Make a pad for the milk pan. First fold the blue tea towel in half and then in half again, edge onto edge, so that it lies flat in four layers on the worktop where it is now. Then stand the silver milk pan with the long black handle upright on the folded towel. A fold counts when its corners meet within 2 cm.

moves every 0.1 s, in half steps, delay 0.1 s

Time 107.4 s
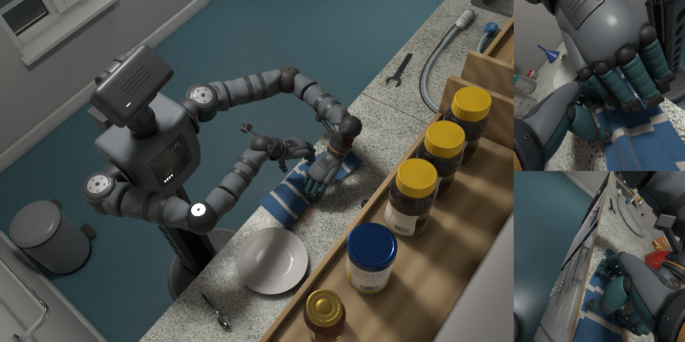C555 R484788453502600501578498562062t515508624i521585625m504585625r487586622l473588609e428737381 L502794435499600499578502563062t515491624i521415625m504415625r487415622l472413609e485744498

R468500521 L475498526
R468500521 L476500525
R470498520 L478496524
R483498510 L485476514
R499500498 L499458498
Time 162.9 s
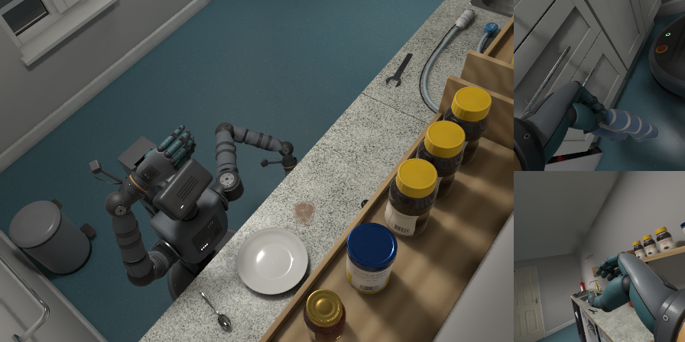C555 R417711426545513588568430476045t515517624i521577625m504577625r487577622l473580609e375788369 L478920503500600499473501596000t515458624i522453624m504451626r487453622l472451610e415850539

R497460500e500460500 L498460501e500460500
R497462500e500460497 L499462498e500462500
R496460498e500460497 L499460498e500460500
R496458498e501458502 L500456500e500458500
R497460500e500460500 L500458500e500460500
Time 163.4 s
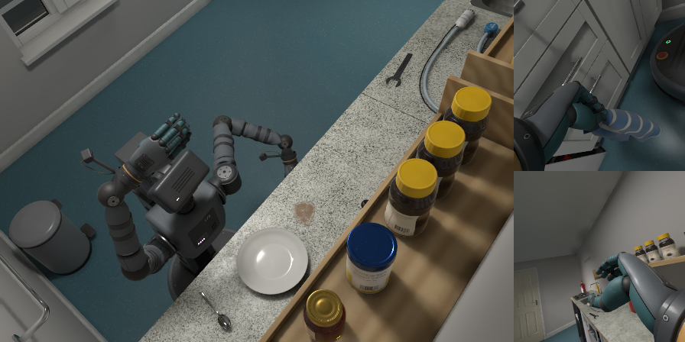C555 R417700426545513588568430476045t515517624i521577625m504577625r487577622l473580609e375776368 L478909503500600499473501596000t515458624i522453624m504451626r487453622l472451610e415839539

R497458500e500458503 L499458498e500460500
R497458500e501458502 L497458500e500460500
R497462500e500460497 L498460501e500460500
R497466500e500462493 L500464500e503462500
R496470498e499466488 L499470498e503464500
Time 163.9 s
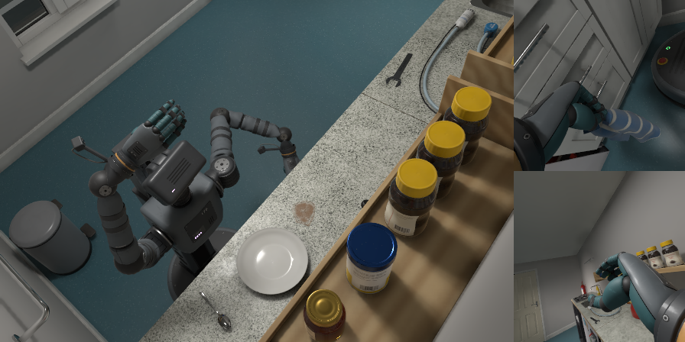C555 R417689426545513588568430476045t515517624i521577625m504577625r487577622l473580609e375765368 L478897503500600499473501596000t515458623i522453624m504451626r487453622l472451610e415828539

R497476500e501472492 L499476498e503470500
R498482497e500482497 L500482500e500482500
R498488497e501490502 L498488501e500490500
Re500496503 L498492501
hold
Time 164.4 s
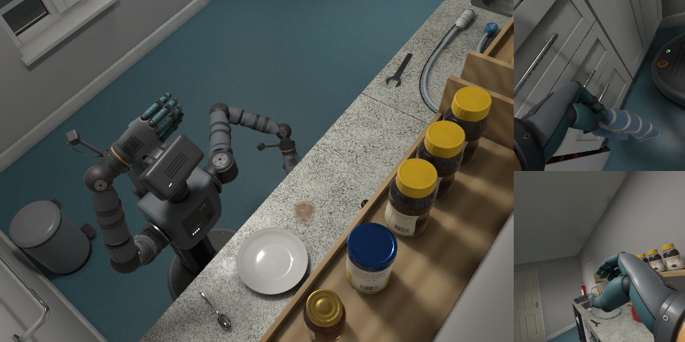C555 R417684426545513588568430476045t515517624i521577625m504577625r487577622l473580609e375759366 L478893503500600499473501596000t515458623i522453624m504451626r487453622l472451610e415821539

hold
hold
hold
R497496500 L499496498
R497488500e501488502 L499488498e500490500
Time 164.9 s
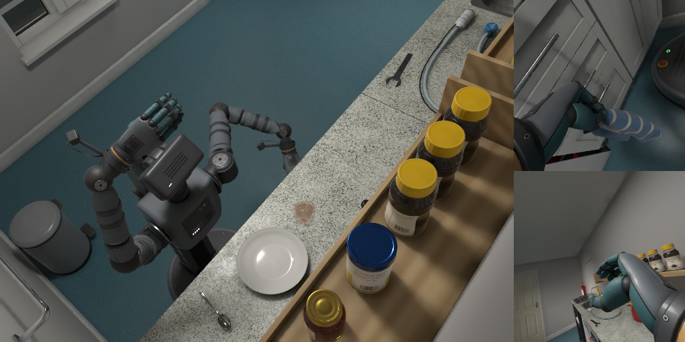C555 R417684426545513588568430476045t515517624i521577625m504577625r487577622l473580609e375759367 L478892503500600499473501596000t515458623i522453624m504451626r487453622l472451610e415821539

R496480501e502480499 L497480500e500480500
R494474499e500474497 L497474500e500474500
R496468498e499468498 L500468500e500468500
R499462498e500462500 L500460500e500462500
R497454500e501456504 L499454498e498458501
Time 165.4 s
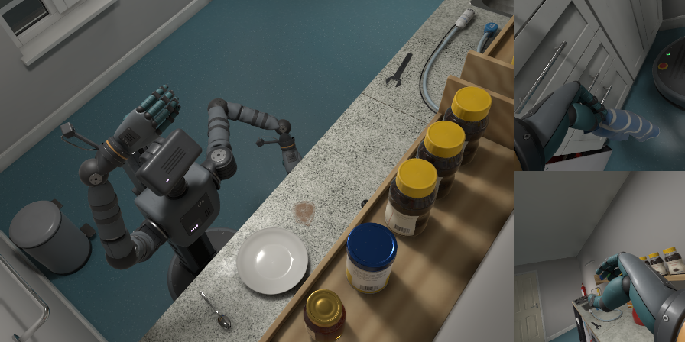C555 R417677426545513588568430476045t515517624i521577625m504577625r487577622l473580609e375753367 L478885503500600499473501596000t515458623i522453624m504451626r487453622l472451610e415815539

R497448500e501452512 L497448500e497454500
R497450500e501452512 L497448500e497454500
R497456500e501458504 L499454498e500458500
R494460499e500460500 L499460498e500460500
R496462498e499460498 L500460500e500460500
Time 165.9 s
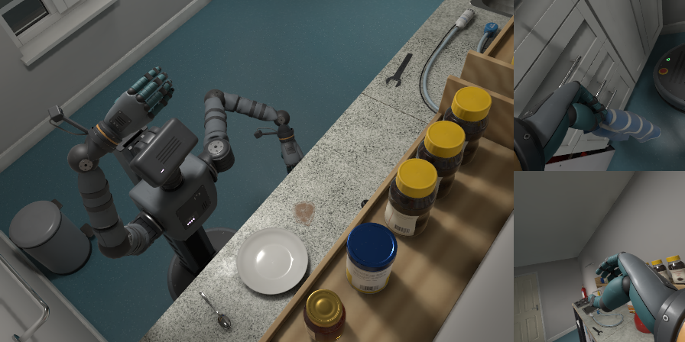C555 R417663426545513588568430476045t515517624i521577625m504577625r487577622l473580609e375740369 L478872503500600499473501596000t515458623i522453624m504451626r487453622l472451610e415803539

R496460498e500460500 L498458501e500460500
R497458500e501458502 L497456500e500460500
R497456500e502458503 L499456498e500458500
R497460500e500460500 L499458498e500460500
R496462498e499462498 L497462500e500462500
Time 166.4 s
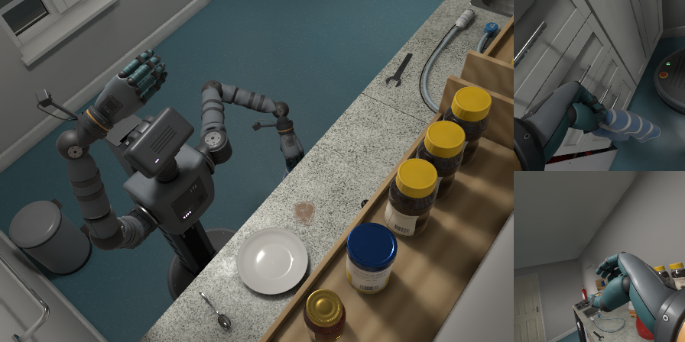C555 R417652426545513588568430476045t515517624i521577625m504577625r487577622l473580609e375728369 L478861503501600499473501596000t515458623i522453624m504451626r487453622l472451610e415791539

R496462498e500462497 L497462500e500462500
R496460498e500460500 L500458500e500460500
R497460500e501460502 L500458500e500460500
R497460500e500460500 L497460500e500460500
R497458500e501458502 L497458500e500458500
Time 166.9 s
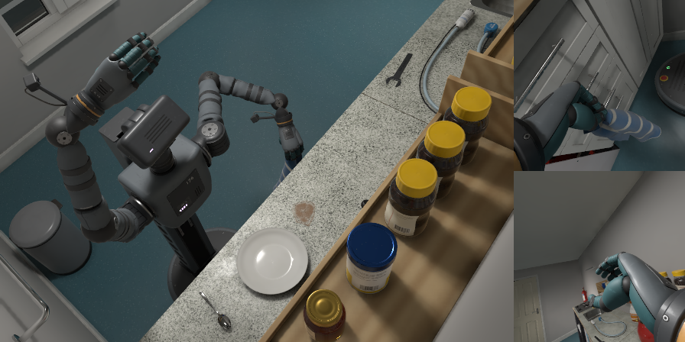C555 R417641426545513588568430476045t515517624i521577625m504577625r487577622l473580609e375718369 L478850503501600499473501596000t515458623i522453624m504451626r487453622l472451610e415780539

R496460498e500460500 L499460498e500460500
R496460498e501460502 L499458498e500460500
R496460498e500460500 L497460500e500460500
R497460500e500460500 L497458500e500460500
R494458499e501460502 L498458501e500460500
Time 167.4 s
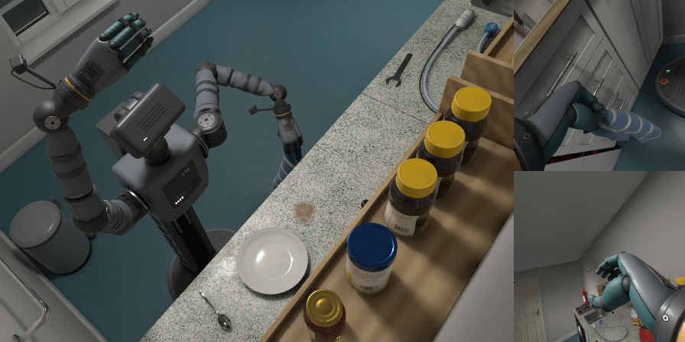C555 R417630426545513588568430476045t515517624i521577625m504577625r487577622l473580609e375706369 L478838503500600499473501596000t515458623i522453624m504451626r487453622l472451610e415769539

R496458498e501458502 L500458500e500460500
R497460500e500460500 L499460498e500460500
R496462498e500462497 L499462498e500462500
R496462498e500460500 L497460500e500460500
R496460498e500460500 L497458500e500460500
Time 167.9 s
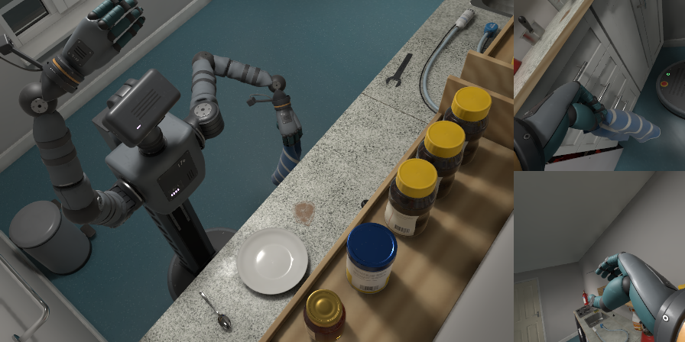C555 R417618426545513588568430476045t515517624i521577625m504577625r487577622l473580609e375695369 L478827503500600499473501596000t515458623i522453624m504451626r487453622l472451610e415758539

R496460501e500458500 L499458498e500460500
R496458501e501458502 L499458498e500460500
R496458498e501458502 L497458500e500460500
R496462498e500462497 L497462500e500460500
R496470498e500466490 L497468500e503464500
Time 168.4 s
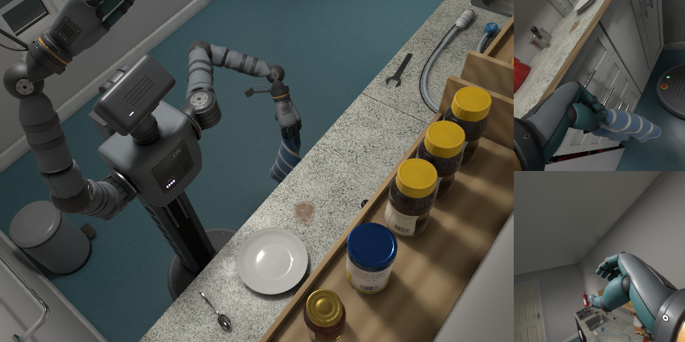C555 R417607426545513588568430476045t515517624i521577625m504577625r487577622l473580609e375683369 L478816503500600499473501596000t515458623i522453624m504451626r487453622l472451610e415746539

R496478498e500472487 L499476498e503470500
R497484500e501482494 L499482498e503482500
Re500492500 Le500492500
L498496501
R496498498
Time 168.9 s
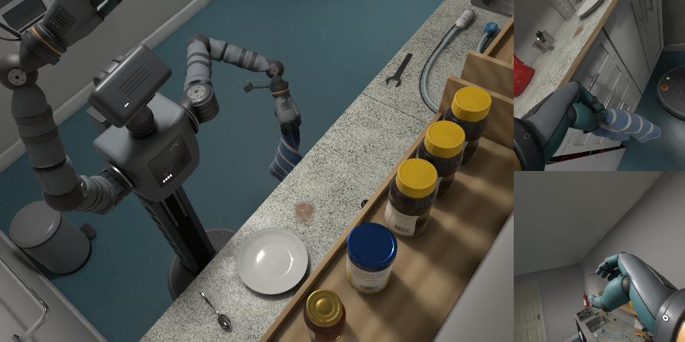C555 R417603426545513588568430476045t515517624i521577625m504577625r487577622l473580609e375677366 L478811503500600499473501596000t515458623i522453624m504451626r487453622l472451610e415740539

hold
hold
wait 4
R512518489501500504500t500502500i500497500m500497500r500498500l500498500 L506472501496494498500
R531538477500500510500t500507500m500499500l500497500 L516442501490488497500
R547554465499500516500t500502500i500498500m500499500l500499500 L521424502486486495500
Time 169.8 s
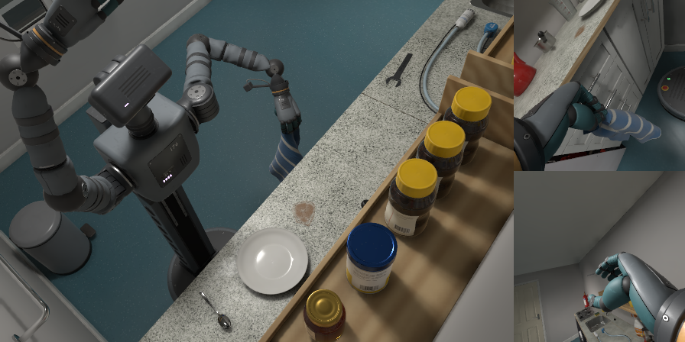C555 R418604425545514588569431476044t515517624i521576625m504576625r487577622l473579609e375678365 L479809503501600497472503596000t515458623i522453625m504451626r487453622l472451610e415739539

R555566459499500518500t500506499i500497500m500498500l500499500 L524418502488486494500t505466481
R557570460499500518500t500498500i500500501m500499500 L525416504488486494500
R556570461499500518500i500501500 L524414502486484495500
R555572464499500518500i500501500 L524414502485486494500
R554574465500498520500 L523416501484488492500
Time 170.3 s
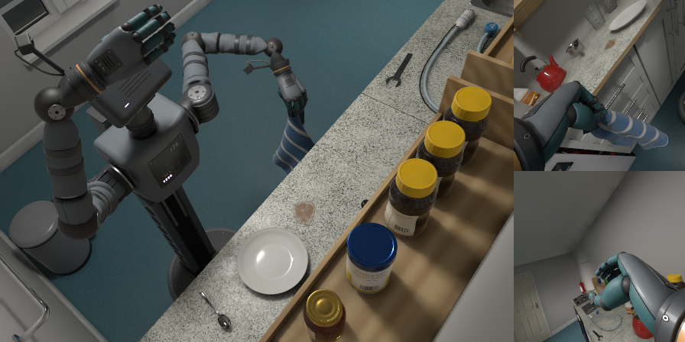C555 R434622415542521588579443476039t515520624i521574626m504574625r487576622l473577609e381688355 L486786503507599486459516590000t515458623i522453625m504451626r487453622l472451610e411736539

R549580466500498520500 L523416501480490490500
R543584471501498522500 L522416499479492488500
R535586477501496522500 L520416497478494487500e508516501
R531590482501494522500 L520416497478494487500e516538501
R530594483502494523500 L522416493478492487500e532554499
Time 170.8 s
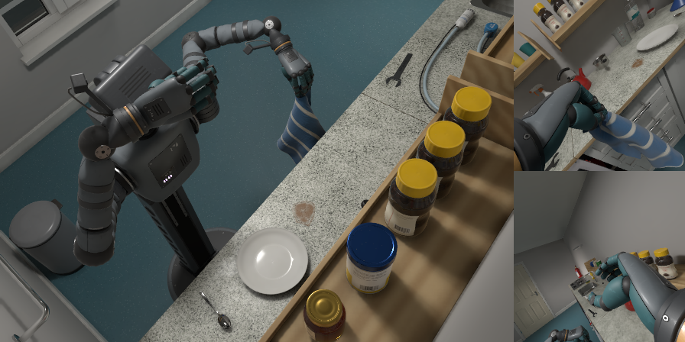C555 R447645406535527590589461477040t515519624i521574626m504574625r487576622l473577609e384701346 L493763502518593469454536581000t515458623i522453625m504451626r487453622l472451610e412737539

R528594484501494524500 L522418489480492487500e536544498
R525596484501494524500 L521420485482498489500e538514501
R522596483501496522500 L523420481482502489500
R518594484497496520500 L523422473482504489500
R512594483490496520500 L522422469483506490500
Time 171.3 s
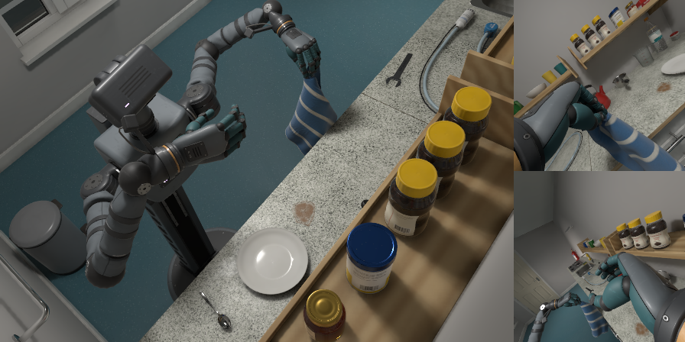C555 R455672402523532592597482482040t515519624i521574626m504574625r487576622l473577609e385716340 L501740498529583453456556570000t515458623i522453625m504451626r487453622l472451610e422744539

R505594484479498515500 L523424468483506490500
R500594483470502510500 L524426465484506489500
R494592482466502508500e474514489 L522430459483506488500
R493592480466500508500 L523436451482506489500
R491592482467500509500 L522446439488508494500
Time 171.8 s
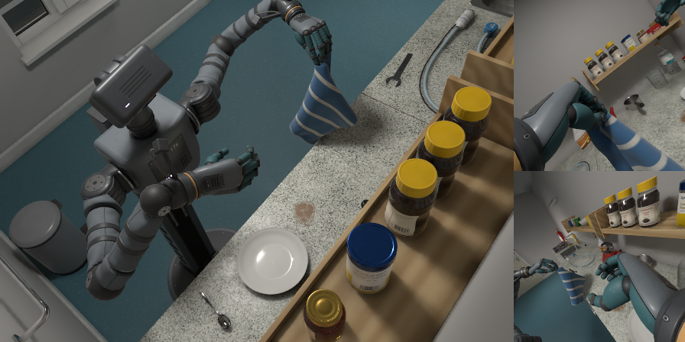C555 R457700397517553583598492485040t515519624i521574626m504574625r487576622l473577609e381723337 L508719488533571438466570563000t514457623i522453625m504451627r487453622l472451610e435741538

R493594480467502509500 L521460427496510498500
R493592480466502508500 L520474420499512498500
R492594483466500508500 L517484415502512499500
R492594483466500508500 L514490415503512500500t504488495i498506497m500502497r500496500l501496500
R492592483466502508500 L513494413503512500500
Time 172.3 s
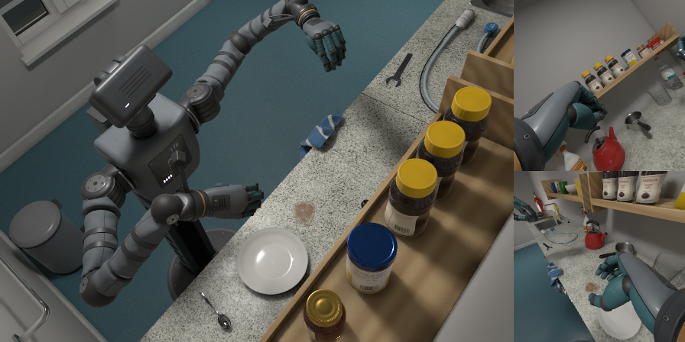C555 R456727391512577562599496486040t515519624i521574626m504574625r487576622l473577609e377728335 L514709467528568432474574562000t513455622i522453625m504453626r487453622l472451610e450736534

R491586484469502508500 L512494416503510500500t504484493i498509495
R492580486473502507500 L511494424502510499500t505476488i498516492m501506496
R494566489476500505500 L509494441500508500500t503484492i499512495m500504497
R494550492481500504500e503504500 L505494456500506500500t502494497i500506498m500502499
R495526496e500498500 L501496477t501504500i499501500m499499500
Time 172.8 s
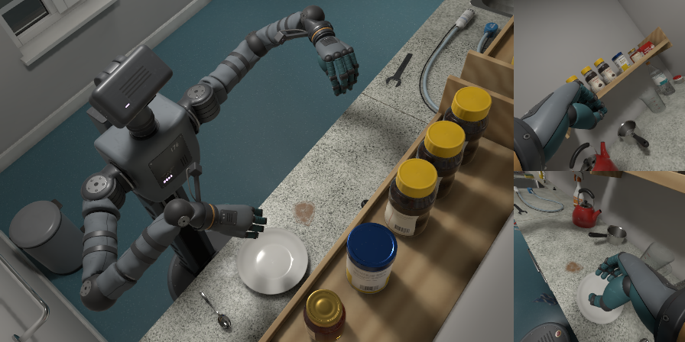C555 R455751386506592538599499485040t515519624i521574626m504574625r487576622l473577609e375732335 L518708446520569431480572567000t514453622i523450625m504451625r487449622l473447610e464732526

R496506498497500500500 Lt501504501i500501500
hold
hold
hold
Lm501501500
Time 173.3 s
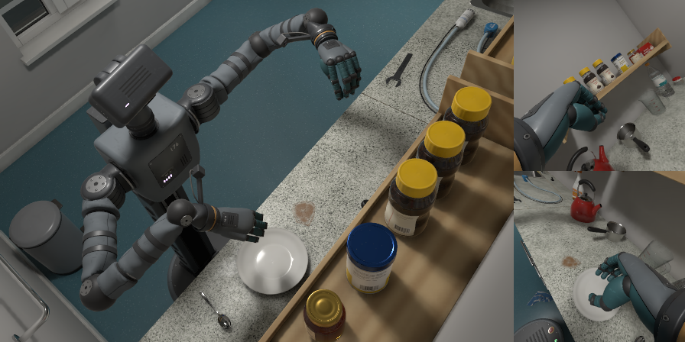C555 R454755385505594534599500485040t515519624i521574626m504574625r487576622l473577609e375732335 L519707443520569431481572567000t513458623i522449626m503449625r487449622l473447610e466731524

R498498501 L494498499
hold
R497500500 L494498499i499501499
R497500500 Lt501498499i499502499
Lm500501499
Lt501498500
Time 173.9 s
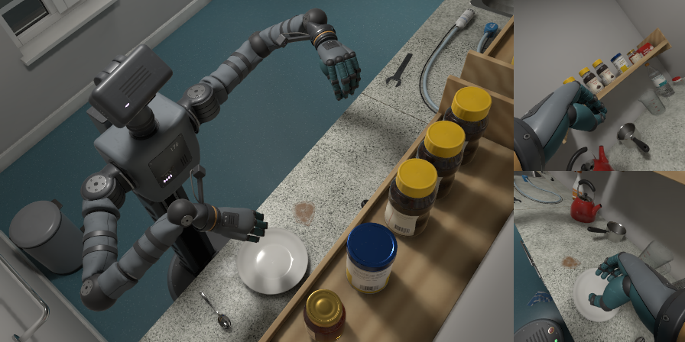C555 R455755385505594534599500485040t515519624i521574626m504574625r487576622l473577609e375732335 L518707443520569431481572567000t514458623i521450625m504450625r487449622l473447610e466732524

R497484502504500499500 L493506510503500500500t501502500i500498500m500498500r500497500l499497500
R498458507515500496500 L485520531507498502500t501514502i501487502m500488501r500487501l498489502
R500434513522500493500 L479534553512496503500t501528502i501471502m499471502r500476501l497475501
R501416514528500491500 L476544568516496505500t501530501i500472501m500469501r500475500l501474500
R501406514531498492500 L473552575518496507500t501520500i499483499m500478499r501483499l502479498
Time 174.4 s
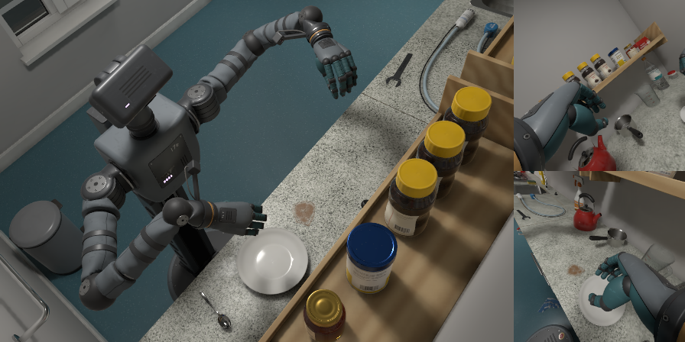C555 R455744387508589545599498485040t515519624i521574626m504574625r487576622l473577609e375730335 L516713451520574436479567571031t515477625i522431628m503431627r487432623l470430611e461732528

R502404516534498492500 L472554576518494507500i499490498r500489499l502488498
R502404516534498492500 L472554576519494506500r500493499
R502404516533500491500 L474552576519496506500t500501500
R502406516533500491500 L473554575519496508500
R502406516533500491500 L471558571519496508500r500499500
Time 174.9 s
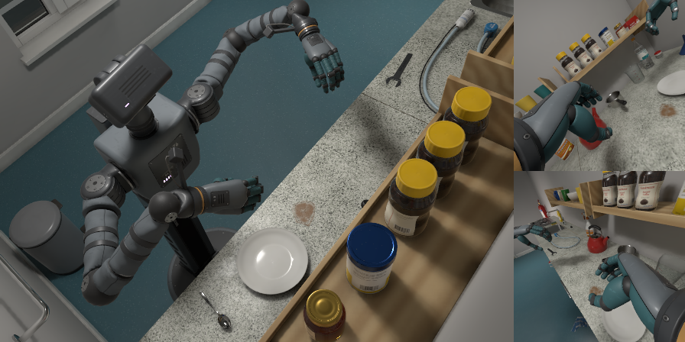C555 R457716393514569571599494485040t515519624i521574626m504574625r487576622l473577609e378727336 L509729474518585451471553580060t515491625i521416626m504416625r487416621l472413609e445735536

R500406517534498492500e516480508 L468564564519496506500
R500406517534498492500 L466570555520496507500
R498406517533500491500 L466574548520496507500
R495406516533500491500 L463580540520496507500
R490406517526500488500 L462582536519498508500
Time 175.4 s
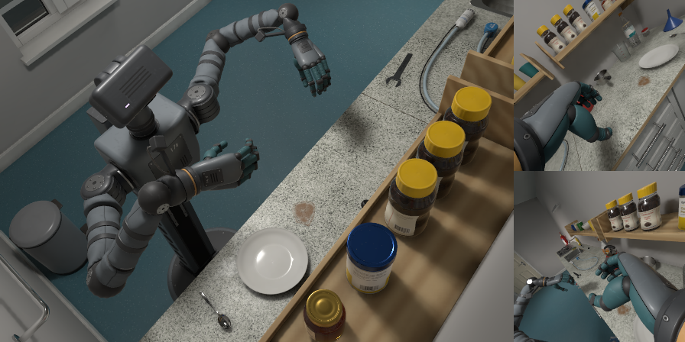C555 R458689398518542589598491484040t515519624i521574626m504574625r487576622l473577609e383721338 L501749491513594468464535587060t515491625i521415626m504416625r487415621l472413609e431737539

R483404518514502482500 L462582533519498508500
R476402518503506478500 L464584532519496508500
R472404516499506478500 L464584532519496508500
R469404515499506478500 L466586528519498508500
R469404515501506477500 L471590521518500507500
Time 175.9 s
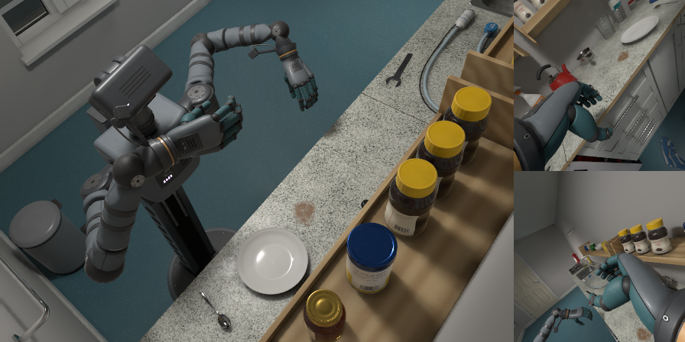C555 R453661403527531591595475480040t515519624i521574626m504574625r487576622l473577609e386711342 L491773501506599485460516590060t515491625i521415626m504416625r487415621l472413609e419739539

R466406518499506476500 L475594516512502503500
R460408520498506477500 L478596511507502502500
R455410523499504478500 L482596506507502502500
R449416528501502477500 L484596502506504501500
R443420530501502477500 L486592501504504502500e511502502
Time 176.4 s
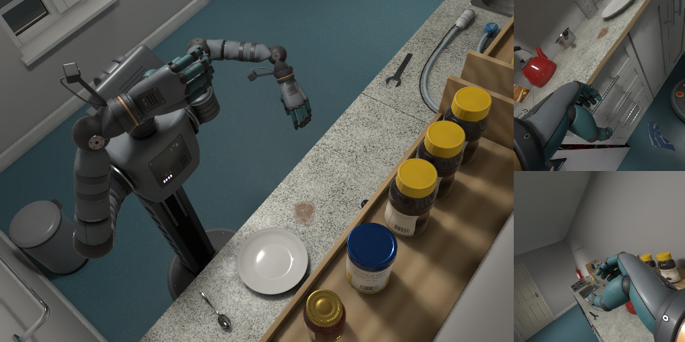C555 R444635409537525589586455477040t515519624i521574626m504574625r487576622l473577609e385697349 L485800504502600495461506592060t515491625i521415626m504416625r487415621l472413609e414743539

R438424534500502480500 L487584502504504502500e526482505
R435428536500502480500 L487574502506502501500e522492503
R433430537500502480500 L490558503e517510500
R436432535500500480500 L493536500503502500500e512514499
R439436532500500480500 L494514499e504508499
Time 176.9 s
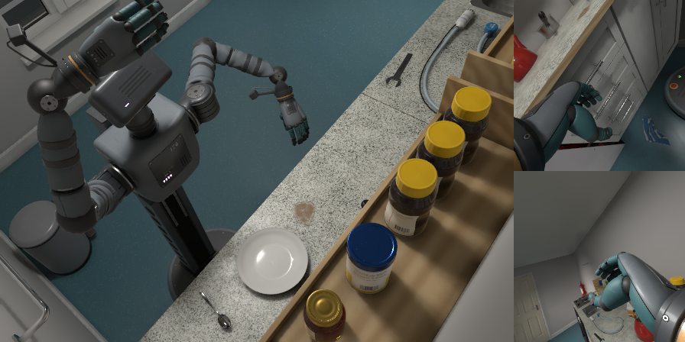C555 R428615420543518588576439476040t515519624i521574626m504574625r487576622l473577609e380685358 L483821505501600498463502593060t515491625i521415626m504416625r487415621l472413609e419744539

R450446527500500483500 L497502500e500500500
R458456521500500487500
R471470514501500492500
hold
R494498499
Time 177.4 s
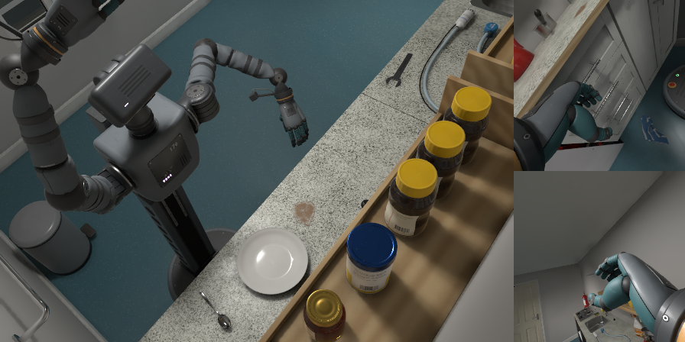C555 R418602426545513588568430476040t515519624i521574626m504574625r487576622l473577609e376677367 L482822505500600499464501593060t515491625i521415626m504416625r487415621l472413609e420744539

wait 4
R494500499
hold
hold
hold
R496504498 L499502498
R496510498e494510499 L499508498e500510500
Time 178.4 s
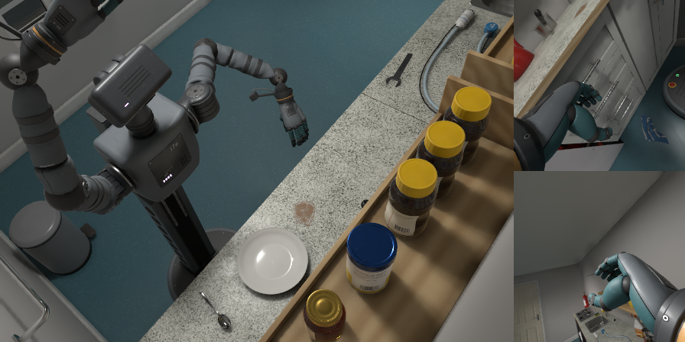C555 R417602426545513588568430476040t515519624i521574626m504574625r487576622l473577609e376677367 L482822505500600499464501593060t515491625i521415626m504416625r487415621l472413609e420744539

R496516498e497516502 L497516500e498518501
R494520499e500522503 L497520500e498524501
R497526500e501528502 L498526501e500528500
R497534500e501534502 L498532501e500534500
R496540498e500540500 L499538498e500540500
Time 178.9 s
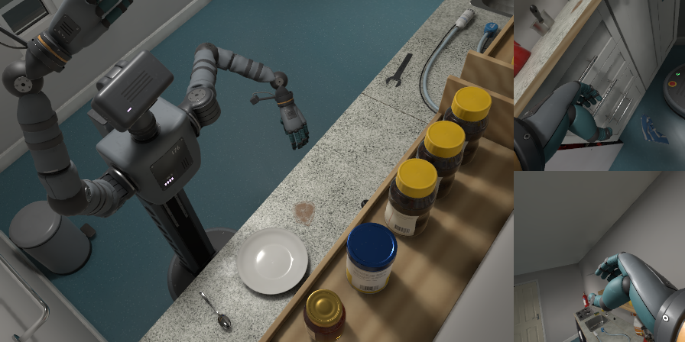C555 R417608426545513588568430476040t515519624i521574626m504574625r487576622l473577609e375682366 L482827505500600499464501593060t515491625i521415626m504416625r487415621l472413609e420750539

R496544498e499544496 L499544498e500542500
R496550498e500546490 L497550500e503544500
R497548500e500544493 L497546500e502542499
R497540500e500540500 L499538498e500540500
R494536499e501538504 L499534498e498538501
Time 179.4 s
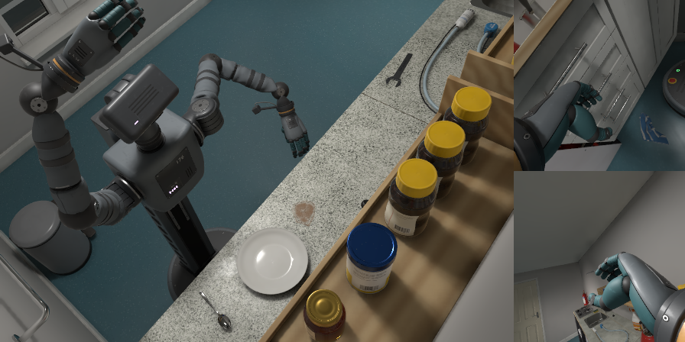C555 R417620426545513588568430476040t515519624i521574626m504574625r487576622l473577609e375695365 L482840505500600499464501593060t515491625i521415626m504416625r487415621l472413609e420761539

R494540499e501540502 L497538500e500540500
R494542499e502542499 L497540500e500542500
R496538498e501538502 L499538498e500540500
R497538500e501538502 L499538498e500540500
R497538500e501538502 L498536501e500538500
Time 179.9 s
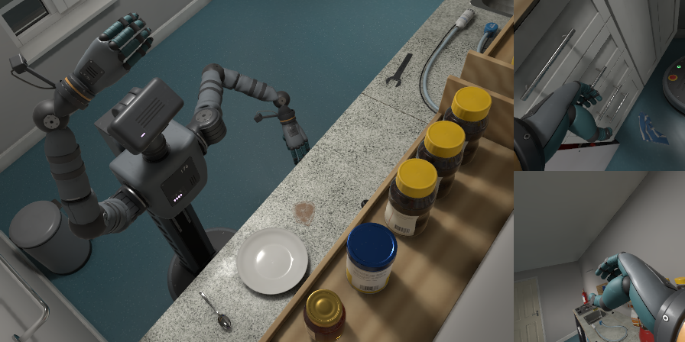C555 R417631426545513588568430476040t515519624i521574626m504574625r487576622l473577609e375706365 L482851505500600499464501593060t515491625i521415626m504416625r487415621l472413609e420772539

R497536500e500538503 L498536501e500538500
R497540500e500540500 L497538500e500540500
R497540500e500540500 L499538498e500540500
R496538498e501540502 L499538498e500540500
R494540499e500540500 L499540498e500540500
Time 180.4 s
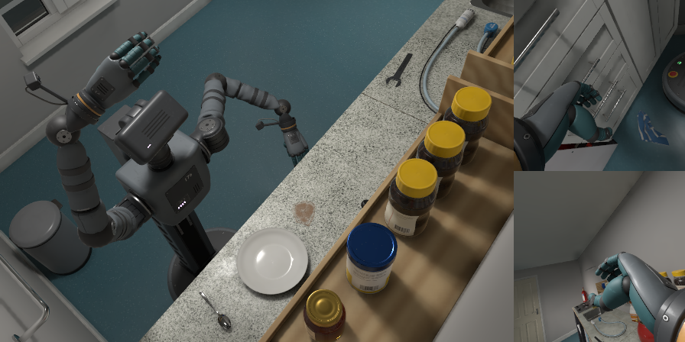C555 R418642426545513588568430476040t515519624i521574626m504574625r487576622l473577609e375717365 L482862505500600499464501593060t515491625i521415626m504416625r487415621l472413609e420783539

R494540499e499540498 L497540500e500540500
R496540498e500540500 L498538501e500538500
R496538498e501540502 L498536501e500540500
R497538500e501538502 L500536500e500540500
R497538500e501538502 L499538498e500538500
